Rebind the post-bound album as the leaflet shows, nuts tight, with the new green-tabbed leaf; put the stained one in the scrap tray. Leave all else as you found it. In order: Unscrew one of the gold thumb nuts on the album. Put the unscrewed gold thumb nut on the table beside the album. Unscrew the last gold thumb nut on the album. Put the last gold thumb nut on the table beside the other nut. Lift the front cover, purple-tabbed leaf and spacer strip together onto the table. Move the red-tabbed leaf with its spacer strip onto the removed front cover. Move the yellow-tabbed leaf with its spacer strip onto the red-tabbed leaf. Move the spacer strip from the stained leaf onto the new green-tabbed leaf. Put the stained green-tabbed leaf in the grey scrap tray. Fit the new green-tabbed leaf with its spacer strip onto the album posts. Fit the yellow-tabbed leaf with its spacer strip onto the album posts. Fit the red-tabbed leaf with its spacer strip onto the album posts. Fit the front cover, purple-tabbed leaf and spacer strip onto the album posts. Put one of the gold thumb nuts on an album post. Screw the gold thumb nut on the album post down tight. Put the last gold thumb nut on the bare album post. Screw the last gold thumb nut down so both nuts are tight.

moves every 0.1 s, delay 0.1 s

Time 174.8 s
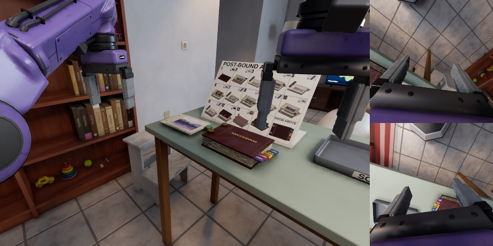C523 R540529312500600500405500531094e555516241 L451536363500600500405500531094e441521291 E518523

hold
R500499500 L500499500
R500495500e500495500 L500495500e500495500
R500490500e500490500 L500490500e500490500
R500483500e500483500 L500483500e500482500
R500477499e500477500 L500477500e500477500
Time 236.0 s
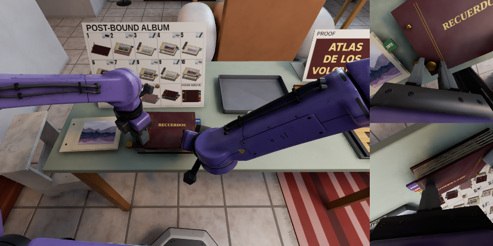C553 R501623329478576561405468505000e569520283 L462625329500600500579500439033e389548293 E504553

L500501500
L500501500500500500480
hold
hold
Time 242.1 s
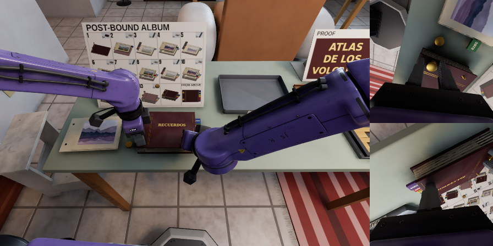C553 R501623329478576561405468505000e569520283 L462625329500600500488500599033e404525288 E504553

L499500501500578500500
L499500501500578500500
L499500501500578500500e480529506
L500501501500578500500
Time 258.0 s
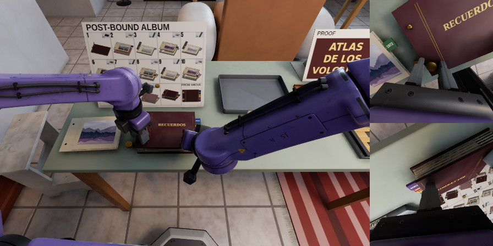C553 R501623329478576561405468505000e569520283 L461624329500600500579500439033e389548293 E504553

hold
hold
L500500500500496500500e499503501
L500500500500476500500
L500500500500454500500
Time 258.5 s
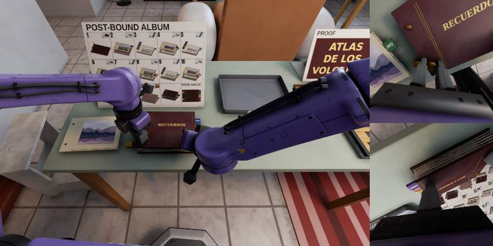C553 R501623329478576561405468505000e569520282 L461624329500600500579500439023e389548293 E504553

L500500500500435500500
L500501500500425500500e508480496
L500501500500421500500
L500501500500420500500
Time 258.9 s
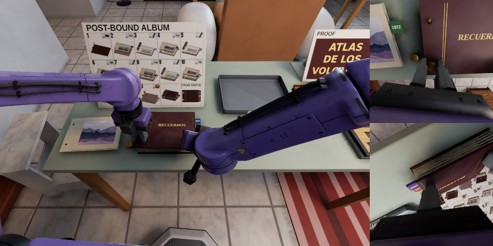C553 R501623329478576561405468505000e569520283 L461624329500600500599500488023e391545292 E504553

L500501500500419500500e513476495
L500501500500419500500
L500501500500419500500
L500501500500419500500
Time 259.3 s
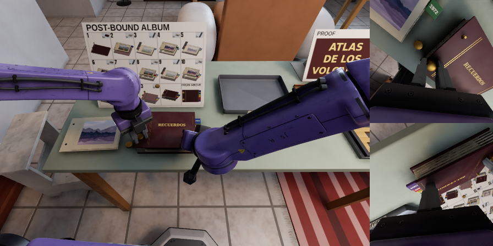C553 R501623329478576561405468505000e569520283 L461624329500600500575500566023e394537291 E504553

L500501500500419500500e522471492
L500501500500419500500
L500501500500420500500
L500501500500420500500e531471490
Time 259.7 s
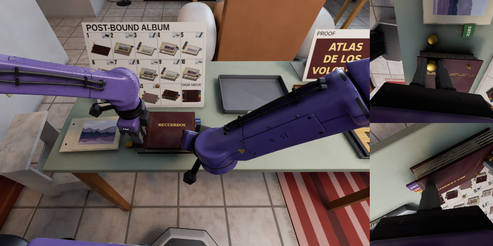C553 R501623329478576561405468505000e569520283 L461624329500600500501500600023e401529288 E504553

L500501500500419500500
L500501500500419500500
L500501500500419500500e540473488
L500501501500419500500
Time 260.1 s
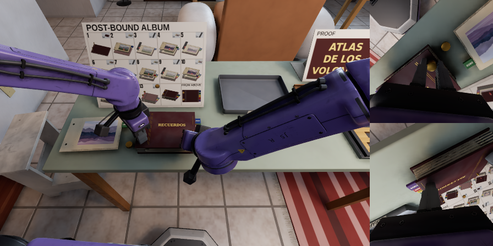C553 R501623329478576561405468506000e569520283 L462624329500600500427500568023e410520285 E504553

L500501501500419500500
L500501501500419500500
L500501501500420500500e545485486
L500501501500420500500
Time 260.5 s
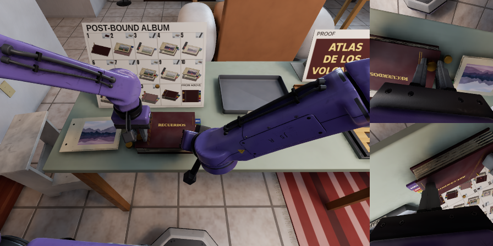C553 R501623329478576561405468506000e569520283 L462624329500600500400500491023e423513281 E504553

L500501501500420500500
L500501501500419500500
L500501501500419501500e545495488
L500501501500423501500
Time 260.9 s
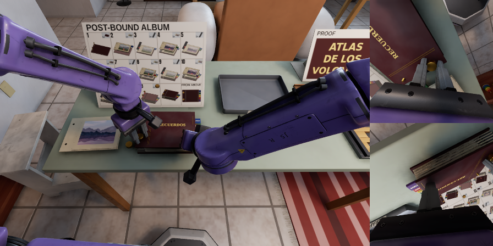C553 R501623329478576561405468506000e569520283 L462624329501600500440501420023e436509277 E504553

L500501501500443501500
L500501501500466500500
hold
hold
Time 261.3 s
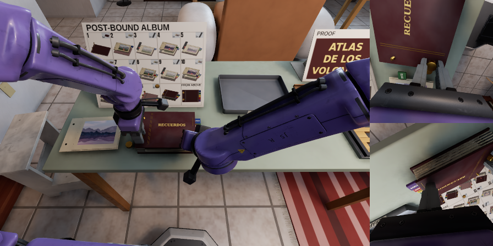C553 R501623329478576561405468506000e569520283 L461624329500600500503500400023e446508274 E504553

hold
hold
L500501501500500500514
L500501501500500500510
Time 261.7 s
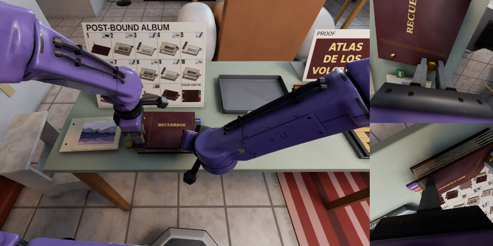C553 R501623329478576561405468506000e569520283 L461624329500600500507500400023e447508274 E504553

hold
hold
L500500500500504500500
L500500500500522500500
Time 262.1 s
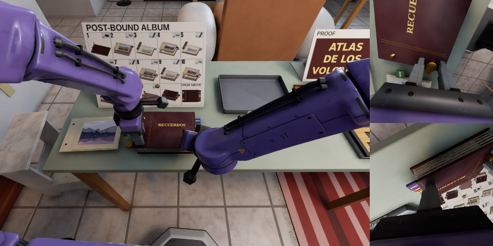C553 R501623329478576561405468506000e569520283 L461624329500600500507500400033e447508274 E504553

L500500500500544500500
L500501500500563500500
L500501501500573500500
L500501501500577500500e457506514
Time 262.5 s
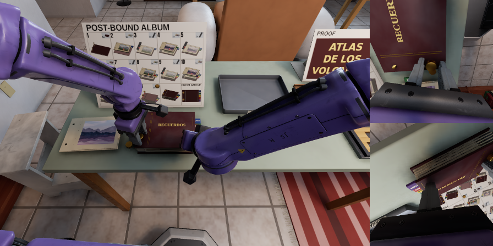C553 R501623329478576561405468505000e569520283 L461624329500600500465500406033e442508275 E504553

L500500501500578500500
L500500501500578500500
L500500501500578500500e456515513
L500500501500578500500
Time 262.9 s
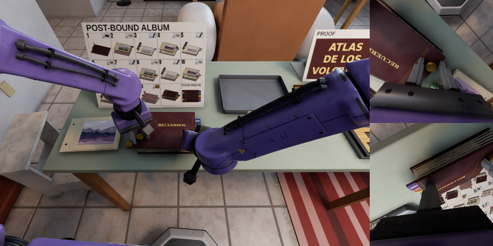C553 R501623329478576561405468505000e569520283 L461624329501600500408500461033e430510279 E504553

L500500501500578500500e456521514
L500500501501577500500
L500500501501577500500e459525514
L500501501501577500500
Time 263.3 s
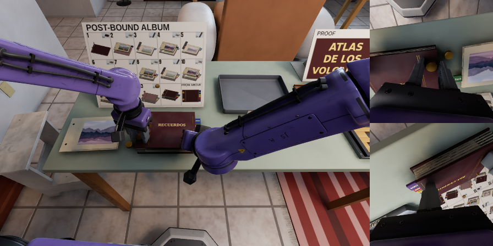C553 R501623329478576561405468505000e569520283 L462624329500600500408501540033e417516283 E504553

L500501501500578500500
L500501501500578500500e466530512
L500500501500578500500
L500500501501578500500
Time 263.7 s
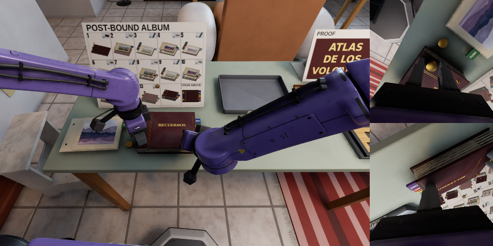C553 R501623329478576561405468505000e569520283 L462624329500600500466501594033e405524287 E504553

L500500501501578500500e475531508
L500500500501578500500
L500500500500578500500
L500500501500578500500e482528507
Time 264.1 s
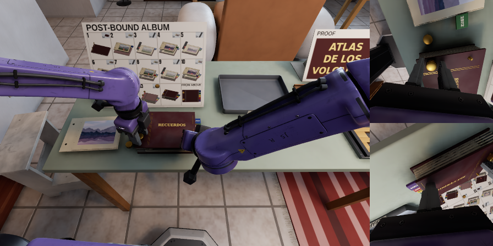C553 R501623329478576561405468505000e569520283 L462624329500600500545500590033e397533290 E504553

L499501501500575500500
L500500501500562500500
L499500501500546500500
L500499500500528500500
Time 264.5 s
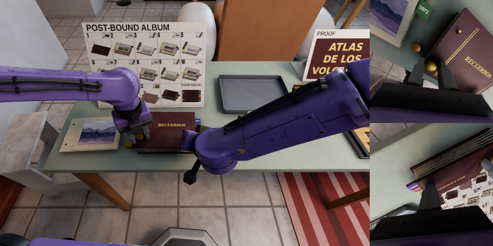C553 R501623329478576561405468505000e569520283 L462624329500600500593500536033e392541291 E504553

hold
hold
L500501501500502500480
L500501501
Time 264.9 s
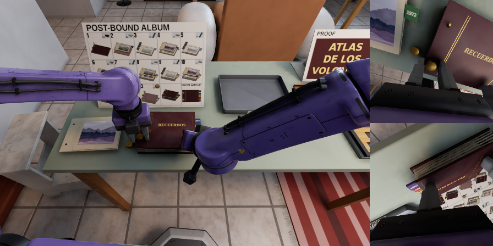C553 R501623329478576561405468505000e569520283 L461624329500600500598500519033e391542292 E504553

hold
hold
L500501501500496500500
L500501501500476500500e502495499
L500501501500454500500
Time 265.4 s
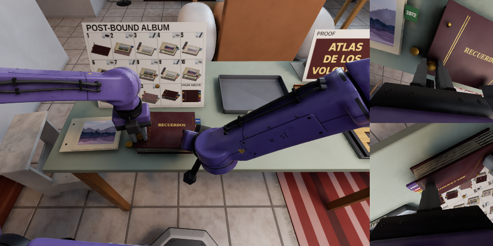C553 R501623329478576561405468505000e569520283 L461624329500600500598500519022e391542292 E504553

L500501501500435500500
L500501501500425500500e514476494
L500501501500421500500
L500501501500420500500e519473493
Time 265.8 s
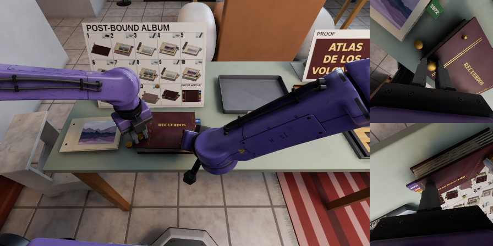C553 R501623329478576561405468506000e569520283 L462624329500600500575500566022e394538291 E504553

L500501501500420500500
L500501501500419500500e525471492
L500501501500419500500
L500501501499419500500
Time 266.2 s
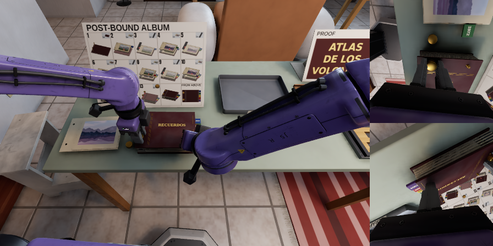C553 R501623329478576561405468506000e569520283 L462624329501600500502500600022e400529288 E504553

L500501500499419500500e534471489
L500501500499419500500
L500501500499419500500
L500501500499420501500e542475487
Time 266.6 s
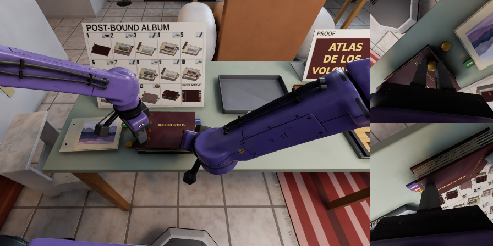C553 R501623329478576561405468506000e569520283 L462624329501600500426500568022e410520285 E504553

L500501500499420501500
L500501500500420501500
L500501500500419501500e545483487
L500501500500419501500
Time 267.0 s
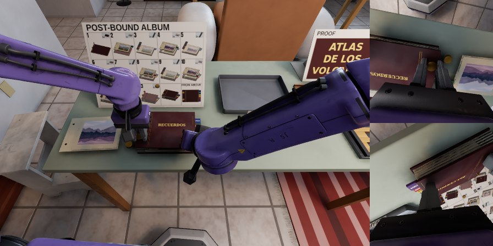C553 R501623329478576561405468506000e569520283 L462624329500600500400500491022e422513281 E504553

L500501500500419500500
L500501501500420500500
L500501501500420500500
L500501501500424500500e541498488
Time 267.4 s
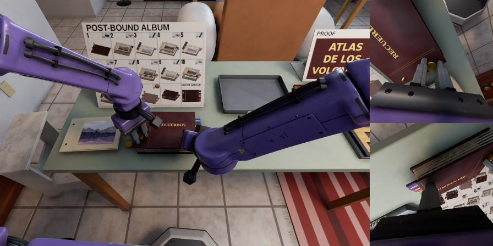C553 R501623329478576561405468506000e569520283 L461624329500600500440500420022e436509277 E504553

L500499501500443500500
L500497501500466500500
L500494501500485500500
L500491501
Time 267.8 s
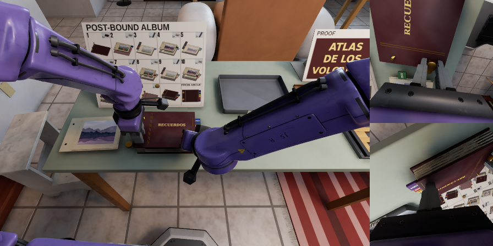C553 R501623329478576561405468506000e569520283 L461623329500600500503500400022e446508273 E504553

L500491500
L500492500
L501495500
hold
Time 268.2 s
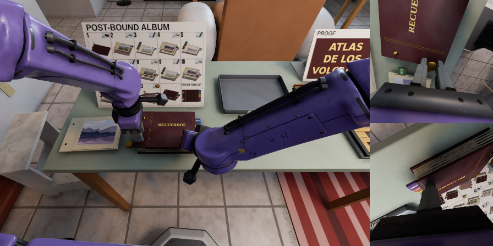C553 R501623329478576561405468506000e569520283 L461621329500600500507500400022e446507271 E504553

hold
L500500501
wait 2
L498500499500510500500
L497500497500521500500
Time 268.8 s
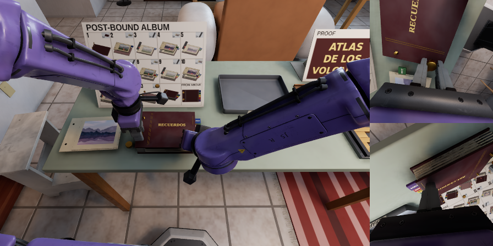C553 R501623329478576561405468506000e569520283 L462620329500600500507500400022e446507271 E504553

L496500495500535500500
L494500494500545500500
L493500493500555500500e463500504
L492500492500561500500e458502505
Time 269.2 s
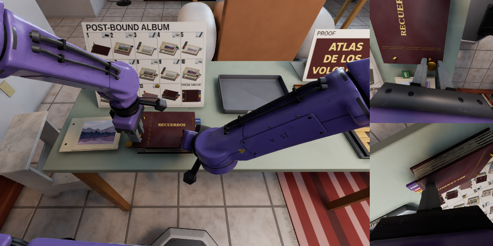C553 R501623329478576561405468505000e569520283 L460620328500600500479500402022e442506271 E504553

L492501492500565500500e454504505
L492501492500567500500e454506505
L491501491500568500500e454509504
L491500491500568500500e454511504
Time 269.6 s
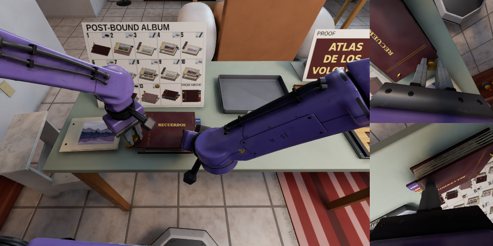C553 R501623329478576561405468505000e569520283 L458620326500600500424500435022e429507273 E504553

L491500491500568500500e454514503
L491500491500568501500e454517503
L492500491500568501500e454520503
L492500491500568501500
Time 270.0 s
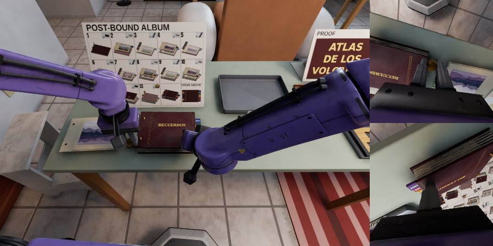C553 R501623329478576561405468505000e569520283 L455620323501600500400501500022e415511273 E504553

L492501492500568500500
L492502492500568500500
L492502493500568500500e460529503
L493503494500567500500e463530504
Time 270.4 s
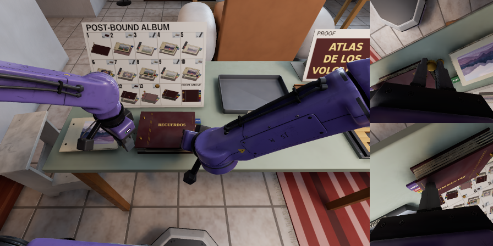C553 R501623329478576561405468505000e569520283 L453620320500600500424500565022e401518274 E504553

L494505494500562500500e467530504
L494509494500554500500e474527504
L495522495500538500500e483523509
L496535496e493519515
